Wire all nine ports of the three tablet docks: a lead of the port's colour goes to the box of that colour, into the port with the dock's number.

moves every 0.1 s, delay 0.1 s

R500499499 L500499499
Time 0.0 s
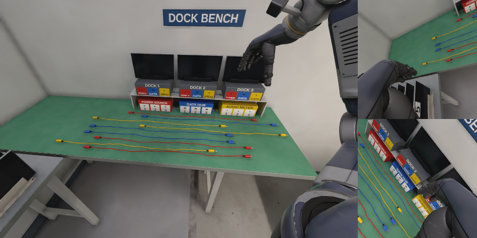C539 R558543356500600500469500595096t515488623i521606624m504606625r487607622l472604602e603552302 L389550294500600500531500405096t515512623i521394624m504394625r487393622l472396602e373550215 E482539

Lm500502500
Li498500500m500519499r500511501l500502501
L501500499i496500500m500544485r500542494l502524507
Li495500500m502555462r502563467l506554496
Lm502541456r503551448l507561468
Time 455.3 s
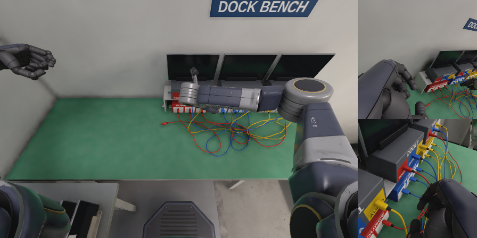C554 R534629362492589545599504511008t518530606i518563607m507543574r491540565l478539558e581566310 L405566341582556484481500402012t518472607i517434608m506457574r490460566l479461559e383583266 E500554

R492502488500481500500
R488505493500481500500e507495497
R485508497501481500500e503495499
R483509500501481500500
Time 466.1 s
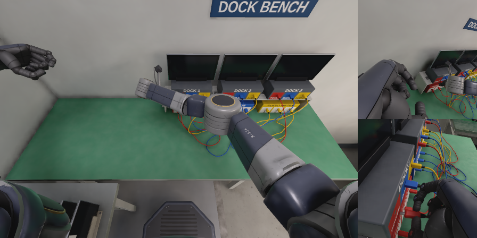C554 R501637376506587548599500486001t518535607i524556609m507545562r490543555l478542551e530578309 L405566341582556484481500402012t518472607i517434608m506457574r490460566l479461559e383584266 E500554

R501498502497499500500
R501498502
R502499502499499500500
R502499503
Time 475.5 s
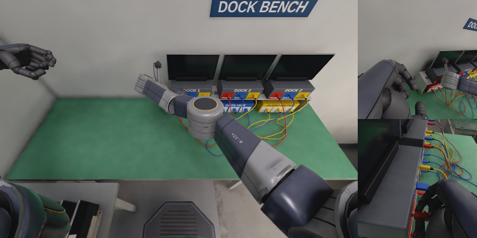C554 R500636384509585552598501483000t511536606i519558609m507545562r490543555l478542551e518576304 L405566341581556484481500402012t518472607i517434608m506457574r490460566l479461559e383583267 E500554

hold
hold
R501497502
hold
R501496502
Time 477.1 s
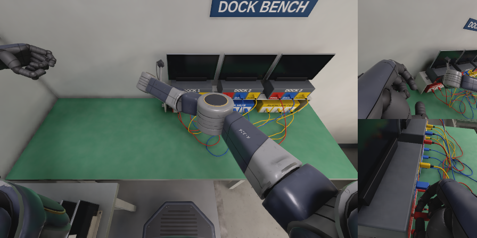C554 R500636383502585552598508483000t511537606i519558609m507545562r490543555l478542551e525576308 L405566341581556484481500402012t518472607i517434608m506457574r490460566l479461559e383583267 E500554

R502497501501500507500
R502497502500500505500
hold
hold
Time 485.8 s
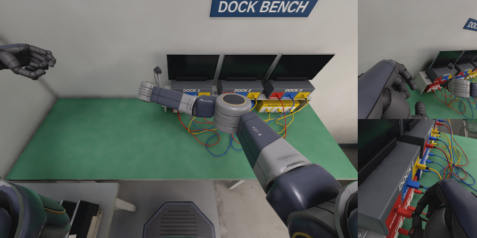C554 R501636375500586551600501498000t517538607i519553609m506543566r491540559l479540554e538579311 L405566341582556484481500402012t518472607i517434608m506457574r490460566l479461559e383583267 E500554

R501499509501502502500m500501498r499501499l500501498
R501499510501502502500
R502498511501502501500
R502498511501501501500m500501499r500502499
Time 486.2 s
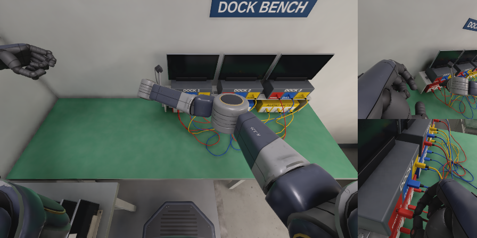C554 R500636377499586551600504494000t515538606i519554609m506544563r490541557l478541551e536579312 L405565341582556484481500402012t518472607i517434608m506457574r490460566l479461559e383583268 E500554

hold
hold
R502499505t504513493i503486491
R502498502t501505497i501494497
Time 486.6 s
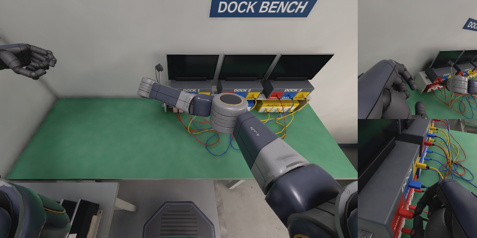C554 R500636378499586551600505493000t515538606i519554609m506545562r490542556l478542551e535579312 L405565342581556484481500402012t518472607i517434608m506457574r490460566l479461559e383583268 E500554

R502498500t500499500i500501500
R502498498t500498500i500502500
R502498497t500496500i500504500
R502499496500499499500t500495500i500505500
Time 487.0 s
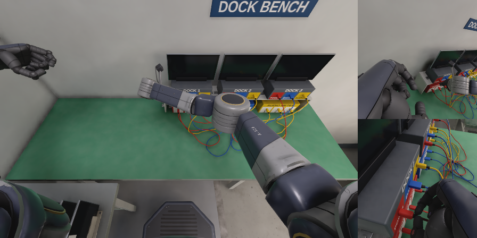C554 R500635377499586551600505493000t515538606i519554609m506545562r490542556l478542551e537579311 L405566341582556484481500402012t518472607i517434608m506457574r490460566l479461559e383583267 E500554

R501501496500497498500t501496500i499507499m500499505r500499502l500499501
R501502497500496497500t502498500i499504499m500498507r500498506l500498505
R501503497500495497500m500499508r500498506l500499504e500498501
R501502498500496498500m500500506r500499503l500499503
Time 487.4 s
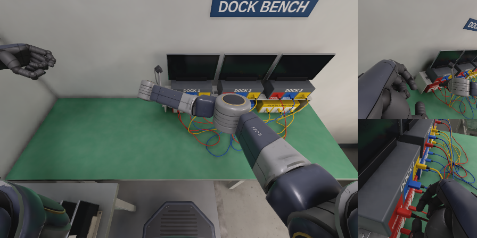C554 R500635376499586552600503496005t516533606i518561608m506544565r490542557l478541552e538579311 L405566341582556484481500402012t518472607i517434608m506457574r490460566l479461559e383583266 E500554

R502500499500498499500m500500505r500500502l501498503
Rm500500502r500500502l501499503
Rm500500502
Rr500500502l500500502
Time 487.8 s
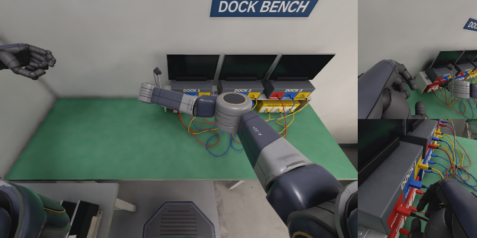C554 R501636376499586551600500501005t517532606i518562608m506543573r490540563l479538557e538579311 L405566341582556484481500402012t518472607i517434608m506457574r490460566l479461559e383583266 E500554

Rt500504500i500496500r500500502l500500502
R501499499t501505500i501495500
R501498500i501495500
Rt500502500i500495500
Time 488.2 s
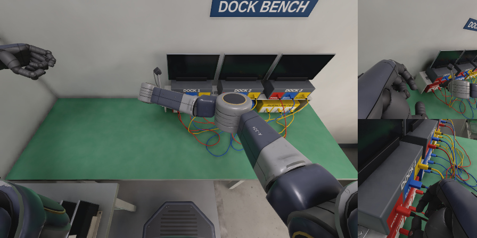C554 R501636376499586551600500501001t517535606i518559608m506543574r490540566l479539560e538579311 L405566341582556484481500402012t518472607i517434608m506457574r490460566l479461559e383583266 E500554

Ri500495500
Rt500501500i501495500
R502500500t500502500i501495499
R501500501500502501500t500504500i500500499
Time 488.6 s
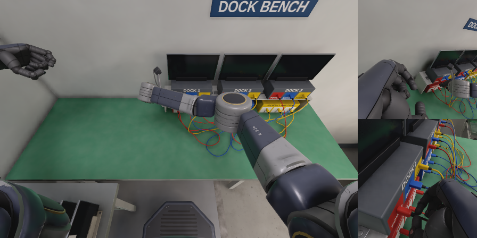C554 R501636376499586551600500501000t517537606i519554609m506543574r490540566l479539560e538579311 L405566341582556484481500402012t518472607i517434608m506457574r490460566l479461559e383583266 E500554

R501500502500503502500t501503498i501496497
R501500503501503502500t502508496i502491495m500500497r500500498l501501498
R501500503501503502500t502505497i501492496r500500497l501500497
R501500504500502502500t502506497m500500497
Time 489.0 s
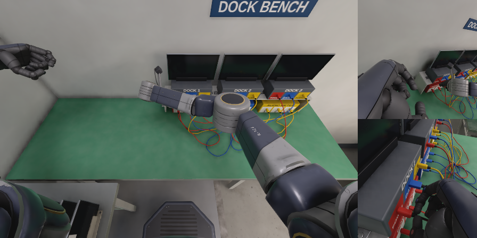C554 R501636377500586551600502496000t517537606i523554609m506544573r490540565l479539559e537579311 L405566341582556484481500402012t518472607i517434608m506457574r490460566l479461559e383583267 E500554

R500499506500502502500t501508496i497491495m500500497r500500497l500500498
R500501504500502502500m500500497l500501498
R501500504t503509495i502491494m500500497r500501498
R501500504501501501500
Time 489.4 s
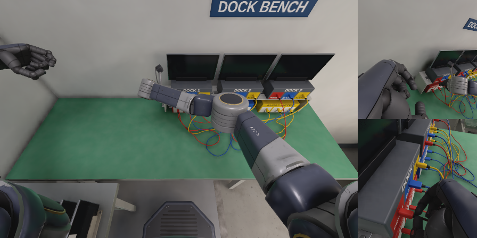C554 R500636378499586551600505493000t516537606i519553608m506544569r490540561l479540556e536578311 L405566341581556484481500402012t518472607i517434608m506457574r490460566l479461559e383583267 E500554

Rt503510495i502489494m500500498r500501498l500501498
hold
Rt503511494i502488493
Rm500501499r499501499
R501499503t502508496i501492495m500500501r500500501l500500501
R501499500t502501499i500501498m500500502r500500502l501499504
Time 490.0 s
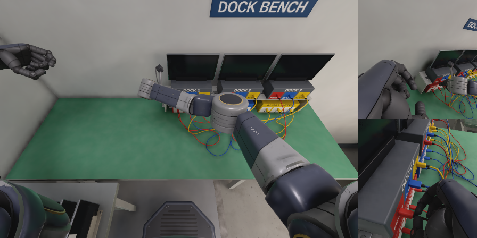C554 R500636378499586552600505492000t516537606i519554608m506544566r490542559l479541554e535579311 L405565341581556484481500402012t518472607i517434608m506457574r490460566l479461559e383583267 E500554

R502498499t502496500i499507499m500500506r500497504l500499503
R502498498t501495501i498508500m500500506r500498504l500500503
R501498496500499500500t501494501i498508501m500500505l500500502
R501499495500499499500t501495501i499503500r500500502
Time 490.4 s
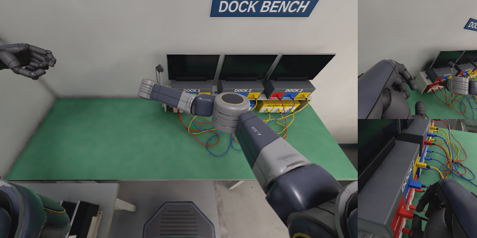C554 R501636377499585552600505492001t517535606i519559607m506544572r490539563l478540557e537579310 L405566341582556484481500402012t518472607i517434608m506457574r490460566l479461559e383583266 E500554

R501500496500497498500t500499500
R501501497500495497500i500499500r500501501l500499501
R502501498500495497500r500501501
R501500498500496498500t500501500r500501501
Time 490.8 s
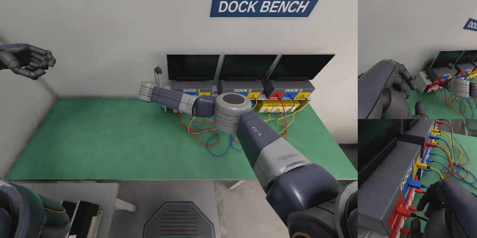C554 R501636376499585552600502497006t518532607i518562608m506544574r490539565l479540559e538579311 L405566341582556484481500402012t518472607i517434608m506457574r490460566l479461559e383583266 E500554

R501500498
hold
hold
hold
R501498500t500504500i501495500
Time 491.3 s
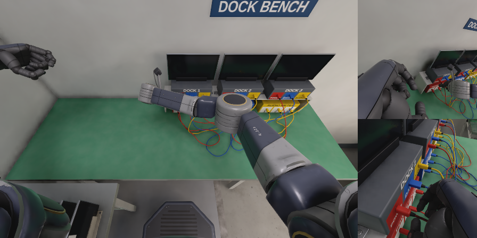C554 R501636376499586552600501501005t517532607i518562608m506544574r490540566l478539559e539579311 L405566341582556484481500402012t518472607i517434608m506457574r490460566l479461559e383583266 E500554

R501497500
Ri501495500
Rt500502500i500495500
Ri500495500
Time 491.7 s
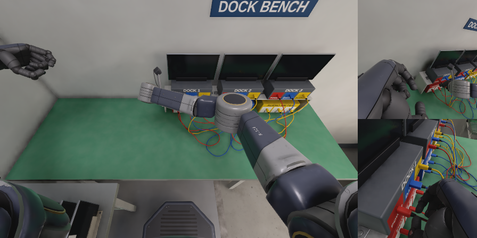C554 R501636376499586552600501501000t518536607i519557608m506544574r490540566l478539559e539579311 L405566341582556484481500402012t518472607i517434608m506457574r490460566l479461559e383583266 E500554

Rt500502500i500495500
R501500500t500503500
R501501500500501500500t500504499i500500499
R501501501500502501500t501503498i501496498
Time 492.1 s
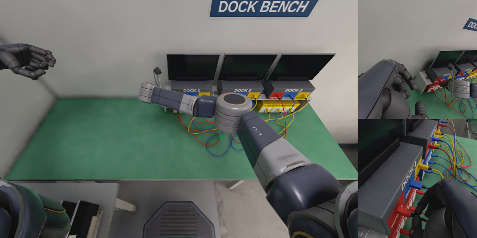C554 R500636376499586552600501500000t517538607i519553609m507544574r490540566l478539559e538579311 L405566341581556484481500402012t518472607i517434608m506457574r490460566l479461559e383583266 E500554

R501501502500502502500t501509495i502490494m500500498r500500498l501501498
R502500503500503502500t502514491i503485490m500500497r500500497
R501500504500503502500t502515490i503483488m500500497l501501497
R501500505500503502500m500500497r500500497
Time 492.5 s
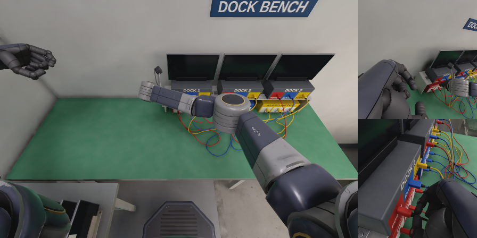C554 R500636377499586551600503496000t517538606i519554609m507544572r490540564l479540557e537579311 L405565341582556484481500402012t518472607i517434608m506457574r490460566l479461559e383583267 E500554

R502500506i503483489m500500497r500500497l500500498
R502500506501502501500m500500497r500500497l500500498
R502500506501502501500m500500497r500500497l500500498
hold
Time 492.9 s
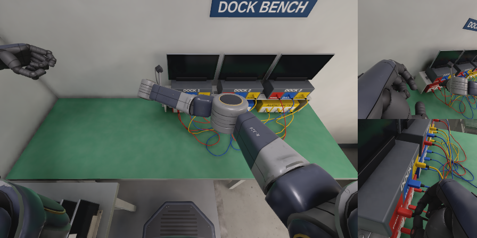C554 R500636378500586551600504493000t516538606i519554609m507544568r490540560l479540555e536579311 L405565341582556484481500402012t518472607i517434608m506457574r490460566l479461559e383583268 E500554

Rt504515491m500500497r500501497l500501498
hold
Rm500500497l500501498
R502500505i503484489m500501498
R502500501t503509494i502490492m500500501r499500501l500500501
R502500495t503499499i500502497m500500506r499501504
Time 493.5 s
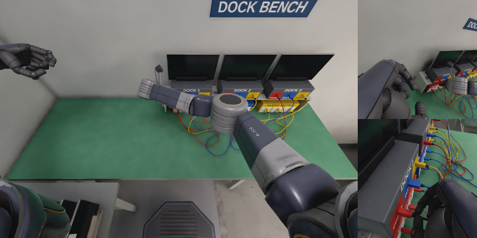C554 R500636378500586551600505493000t515538606i519554609m507544563r491541557l478541552e535579311 L405565342581556484481500402012t518472607i517434608m506457574r490460566l479461559e383583268 E500554

R502496489t502491501i499511499m500501508r500499505l500499504
R501491482500499501500t501489502i498513500m499501507
R502485477501496501500i498510501m499500505r500498504e520497505
R503483474502492501500t500497500m500499503r500499503l500500502e525496505
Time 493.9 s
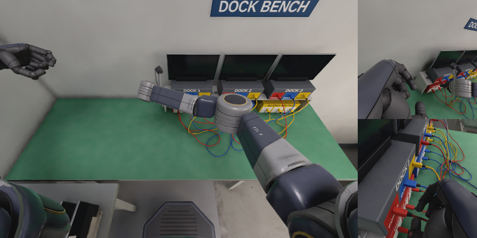C554 R500635372499586552600505493007t518531607i519563607m506545571r490540562l478540555e540580310 L405566341582556484481500402012t518472607i517434608m506457574r490460566l479461559e383583266 E500554

R503486474502488502500i499500500r500500502
R504492475503484504500r500501502l500500502
R507492477504482504500i500499500
R512489478504481503500
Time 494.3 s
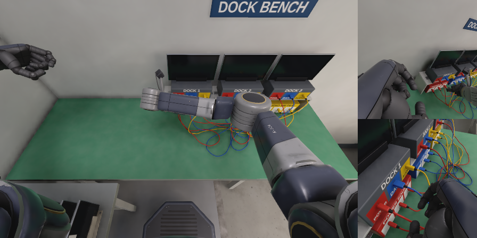C554 R501629362487583554599509511012t518528607i517566608m506544574r490540565l478540557e554580312 L405566341582556484481500402012t518472607i517434608m506457574r490460566l479461559e383584266 E500554

R521483482503481503500l501500501e550492495
R530477486503482504500e560487490
R539471490504482504500l500499501e567482482
R544468492504481504500l500499501e571480471
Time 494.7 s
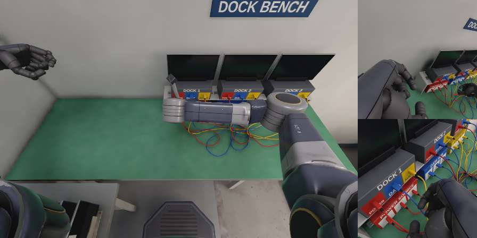C554 R509622355467579552591512539011t518528607i517566608m506544574r490540566l479540559e576577309 L405566341582556484481500402012t518472607i517434608m506457574r490460566l479461559e383583266 E500554

R546467493504481503500e572481459
R546467494504482504500e568479448
R546467494503482504500
R546467494503482503500
